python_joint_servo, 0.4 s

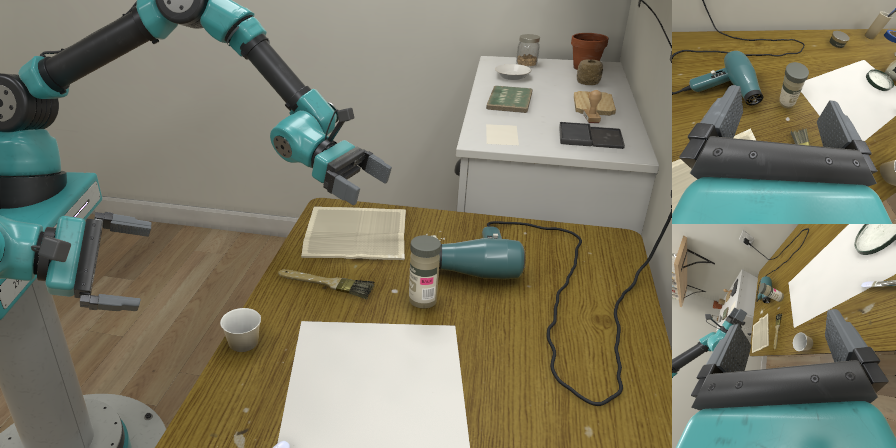R joints 37 16 118 105 44 70, 533 -433 278, 91 27 -31, 1 -77 -64, 94. L joints -5 58 81 137 28 11, 824 -13 195, 81 -52 -27, -54 -84 -2, 94. Camera 879 -1127 758, -9 86 -51, 100 9 -3
right.servo_j([0.646, 0.283, 2.068, 1.828, 0.761, 1.218])
right.gripper.move(0.094)
left.servo_j([-0.089, 1.005, 1.406, 2.384, 0.485, 0.187])
left.gripper.move(0.094)

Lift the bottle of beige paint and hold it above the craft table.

right.servo_j([0.647, 0.283, 2.067, 1.826, 0.762, 1.219])
left.servo_j([-0.149, 1.125, 1.213, 2.396, 0.384, 0.243])
